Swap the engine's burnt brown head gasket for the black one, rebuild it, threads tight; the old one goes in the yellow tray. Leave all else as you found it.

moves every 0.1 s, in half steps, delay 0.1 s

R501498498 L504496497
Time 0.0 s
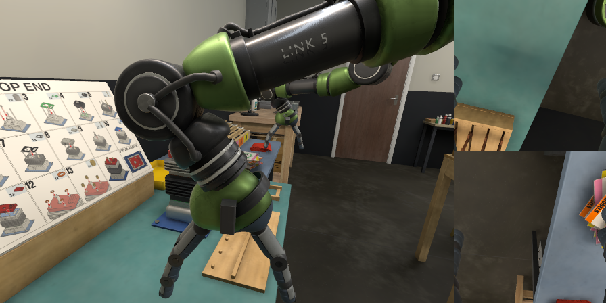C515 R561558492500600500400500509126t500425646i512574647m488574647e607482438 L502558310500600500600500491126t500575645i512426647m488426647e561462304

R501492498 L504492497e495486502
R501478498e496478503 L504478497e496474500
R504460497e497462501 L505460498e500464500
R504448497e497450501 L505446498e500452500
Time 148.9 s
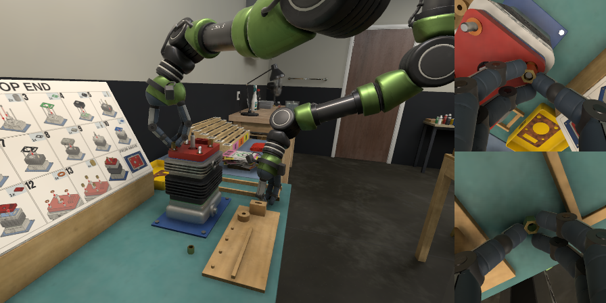C515 R533582413503599512564488576005t500488645i512514647m488507647e612483390 L468533393512599496402511486000t500510645i512488647m488499643e532470330

R501470498t500512496i500490497m500495497 L506500501502580501500t500494498i500512496
R501440498t500513494i500488496m500493496 L504500500500560500500t500498500i500504499m500501500
R498408499t500511495 Lt500501500i500499500m500499500
R495372497500494500500i500486495 Lt500502500i500498500m500497500
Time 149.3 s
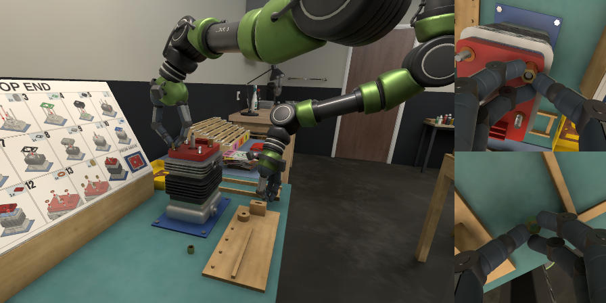C515 R533575413503599512564488576000t500492644i512515647m488502644e616483388 L468533394509599492404511526000t500510645i512487647m488499643e534472326

R488342498500486500500t500509496i500485494 L501498498t500503499i500498499m500496500
R480324495500480500500 L501492498t500504499i500497499m500495500
R469316494500476500500 L501484498t500503500i500497500
R444326489499474497500 L501474498
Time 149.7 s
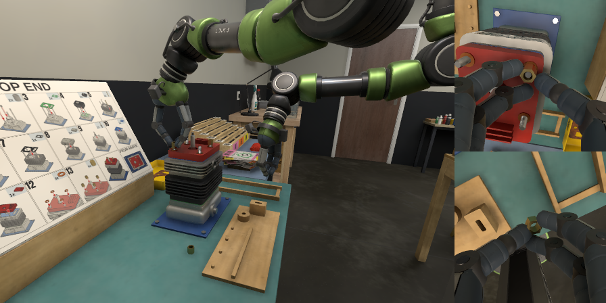C515 R530550413502599513558489581000t500492644i512515647m488502643e619482387 L468532394509599491405511529008t500514644i512484647m488495643e534473326

R414346486499472497500 L504466493t500501501i500501500m500494502
R375388483501472498500 L513472468t500502501i500501500m500492503
R344428480500472500500 L526484437m500492503
R327460477500474500500 L542500400500496500500
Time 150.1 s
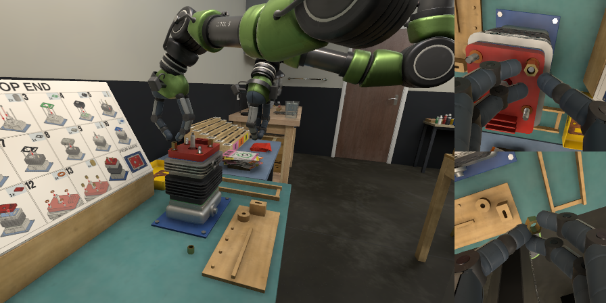C515 R515527411500599513545488589000t500492644i512515647m488502643e601484395 L469528391509599492405511529013t500516645i512484647m488489645e536475323

R327476474500474500500 L553514376500494500500m500497501
R344486475500476500500 L557542369500490500500
R366494478499478502500 L556572375500490500500
R399508485499484502500 L544610405500488500500m500499500
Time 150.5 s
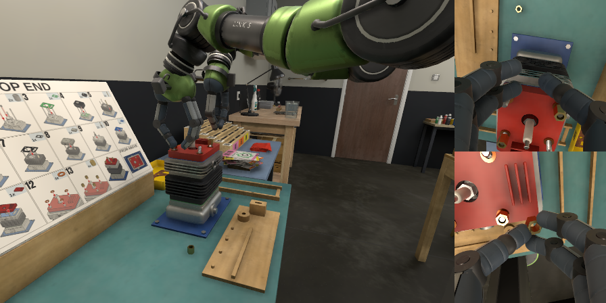C515 R487524408499599513531488594000t500492644i512514647m488502643e574479400 L477532372509599492404511525015t500517645i512484647m488485646e548482306

R427520491 L529636436500488500500
R459520495 L518648464500488500500
Rt500508497i500484494 L512646479500490500500
L508630486500490500500
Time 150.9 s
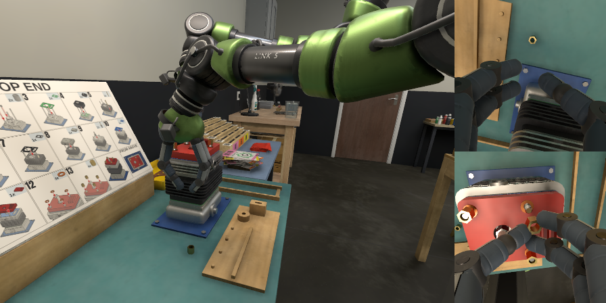C515 R476526406498599513526488596000t500492644i512514647m488502643e566476401 L481550362510599493403511519016t500517645i512484647m488484646e553483301

L508612490500490500500
L506590494
L505570496
L501542498
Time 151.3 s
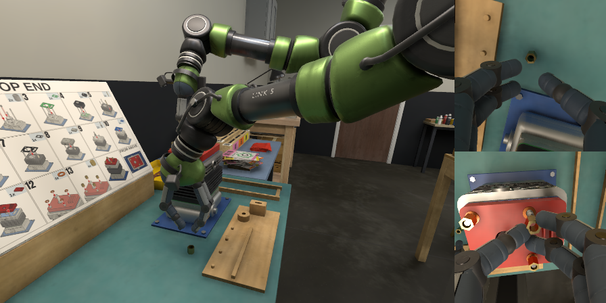C515 R475527406498599512526489596000t500492645i512514647m488501643e566476401 L482572360511599493402512514016t500517645i512484647m488484646e549482305

hold
hold
hold
hold
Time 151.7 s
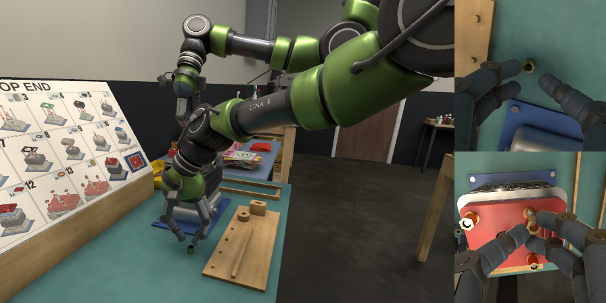C515 R475527406498599512526489596000t500492645i512514647m488501643e566476401 L482576360511599493402511514016t500517645i512484647m488484646e548482306

R503508499
R504516500
R503518502
R502516501
R503512499
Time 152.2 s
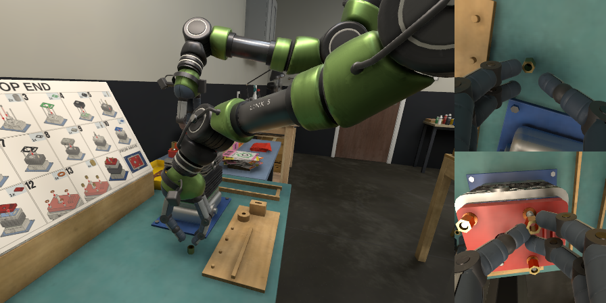C515 R475529407498599512527489596000t500492645i512514647m488501643e566476401 L482576360511599493402511514016t500517645i512484647m488484646e548482305

R501510498
R503512499
R503512499
R503510499
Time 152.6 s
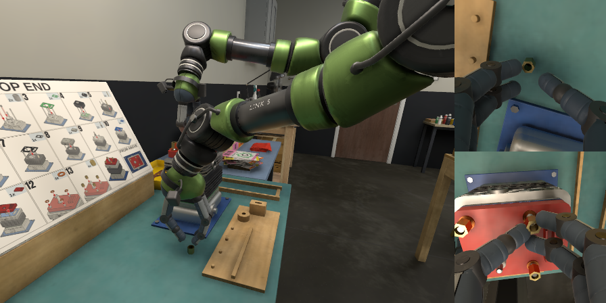C515 R475531407498599512526489596000t500492645i512514647m488501643e566476401 L482576360511599493402511514016t500517645i512484647m488484646e548482305

R503508499500504500500
R501504498500522500500
R499502497500544500500 L503500499500498500500
R499502497500564500500 L504510500500484500500
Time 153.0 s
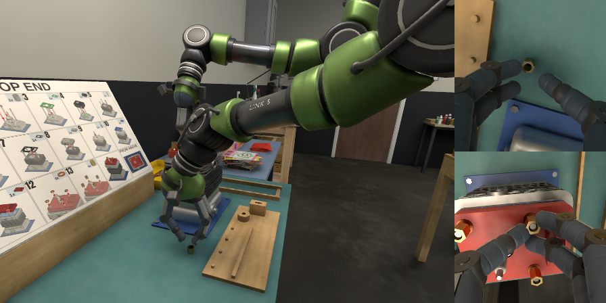C515 R475532407499599513532488594000t500491645i512513647m488501643e567476400 L482576360511599493402511514016t500517645i512484647m488484646e548482305

R497502496500576500500 L504520500499472502500
R497502498500582500500 L504526500500474500500
R497502498499580502500t500507497i500489495 L504526500
R497500498499558502500t500502499i500496499m500499500 L503520499
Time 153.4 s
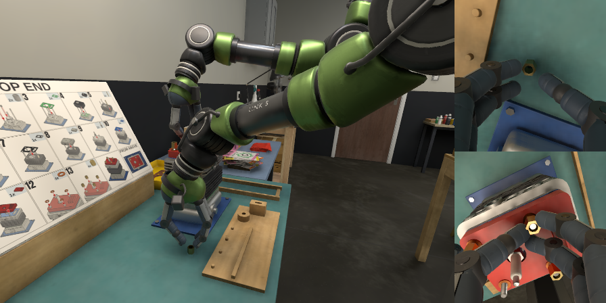C515 R474533406504599512568488573000t500491645i512513647m488501643e569477399 L482579360511599495401511501016t500517645i512484647m488484646e546481308

R499500497499534502500t500499500i500501500m500501500 L503512499t500496500i500505500m500504500
Rt500498500i500502500m500503500 L503508499t500495500i500506500m500505500
R501498498t500497500i500503500m500504500 Lt500495500i500506500
Rt500496500i500504500m500505500 Lt500495500i500506500m500505500
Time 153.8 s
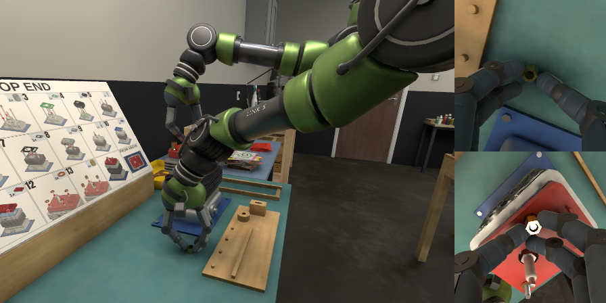C515 R474533406506599511581489558003t500489645i512516647m488503643e570478398 L482581360511599495401511500009t500513646i512487647m488487647e545480309

Rt500494500m500509502 Lt500501500i500501499m500505500
R503498499i500501499m500509502 Lm500505500
Ri500498499m500508502 Lm500505500
Rm500505502 Lt500494498i500507498m500502499
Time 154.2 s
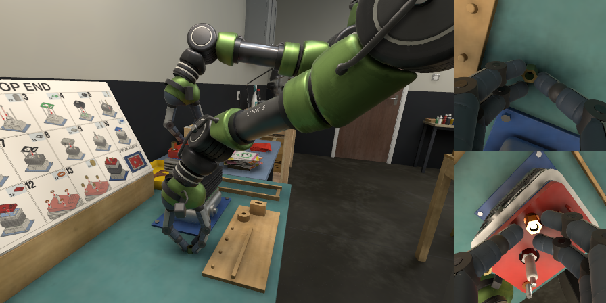C515 R474533406506599511581489557014t500484645i512518647m488512645e570478398 L482582361511599495401511500006t500513645i512487647m488493647e545480309

Ri500498500 Lt500489496i500510497m500504497
Lt500486494i500513496m500507496
Lt500488495i500513495
R501492498 Lt500490496i500515494m500503498
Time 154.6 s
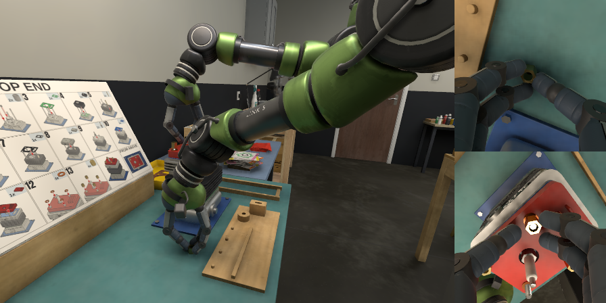C515 R474533406506599511581489557016t500483645i512516647m488515646e570478398 L483582360511599495401512500000t500509644i512487648m488498644e545480309

R501486498 Lm500502499
R501474498 L501498498
R503466499t500495500i500504500m500505500 L501494498
R505470503500498500500t500487500i500513500m500514500 L501484498
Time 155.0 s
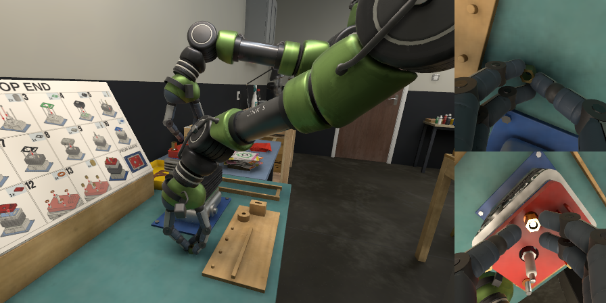C515 R474530406506599511581489557016t500483645i512516647m488516646e570478398 L482582360512599495401512500000t500509644i512487648m488499643e545481309

R508482507500494500500t500480500i500520500m500521500 L503470499
R510494510497492501500t500475500i500525500m500526500 L503442499
R511498513497492501500t500474500i500527500m500527500 L502410501500496500500
R512500516497492501500t500475500i500526500m500525500 L503372504500488500500
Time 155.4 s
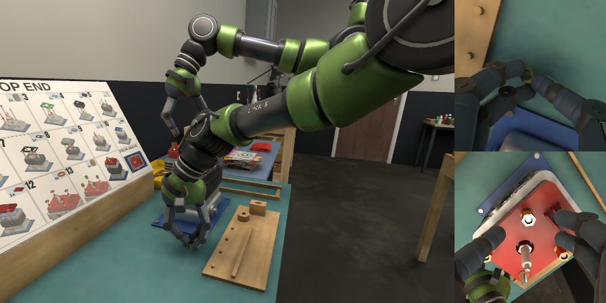C515 R474527407505599510579490560063t500459646i512539647m488539647e571478399 L482576360511599495401511500000t500509644i512487648m488499643e549482306

R512500516497492501500 L502344508500478500500
R514500517497492501500 L504326514500472500500
R514502519496492503500 L503320523500468500500
R514502519496492503500 L505336549498468499500
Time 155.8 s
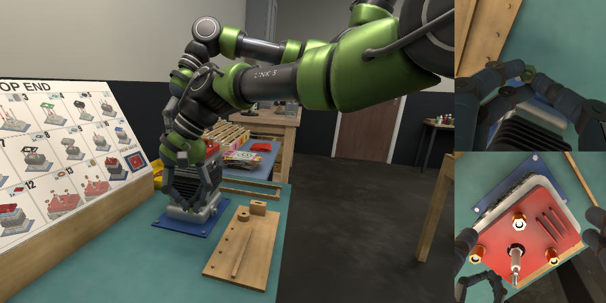C515 R476527410504600509577491564103t500439646i512560647m488559647e572478400 L482551362511599497401511488000t500509644i512487648m488499643e552482303

R516502520497492501500 L505360578498468499500
R515502522497492501500 L504402603498468499500
R517502523497492501500 L503440609500468500500
R515502522497492501500 L504468600501476498500
